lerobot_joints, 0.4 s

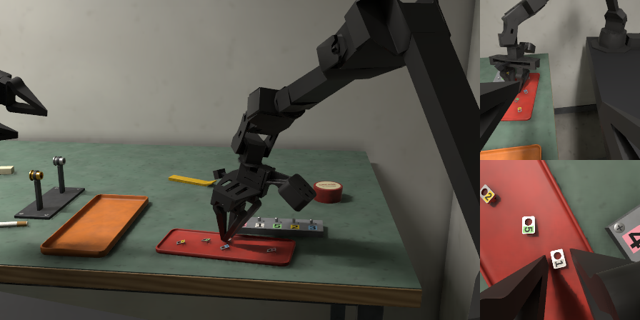R joints 41 37 79 13 53 134, 445 -89 19, 4 27 -96, 99 -16 0, 19. L joints 30 -16 137 91 51 49, 278 160 225, 8 -94 -32, -96 1 -26, 66. Camera -342 -360 384, 92 29 -27, 31 -95 0
{"right_j1.pos": 41.0, "right_j2.pos": 36.8, "right_j3.pos": 78.7, "right_j4.pos": 12.6, "right_j5.pos": 53.0, "right_j6.pos": 133.7, "right_grip.pos": 30, "left_j1.pos": 30.4, "left_j2.pos": -15.7, "left_j3.pos": 136.7, "left_j4.pos": 90.6, "left_j5.pos": 50.6, "left_j6.pos": 48.6, "left_grip.pos": 100}

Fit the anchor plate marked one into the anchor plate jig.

{"right_j1.pos": 41.0, "right_j2.pos": 36.8, "right_j3.pos": 79.2, "right_j4.pos": 12.9, "right_j5.pos": 52.8, "right_j6.pos": 133.4, "right_grip.pos": 30, "left_j1.pos": 30.4, "left_j2.pos": -15.7, "left_j3.pos": 136.6, "left_j4.pos": 90.6, "left_j5.pos": 50.6, "left_j6.pos": 48.6, "left_grip.pos": 100}
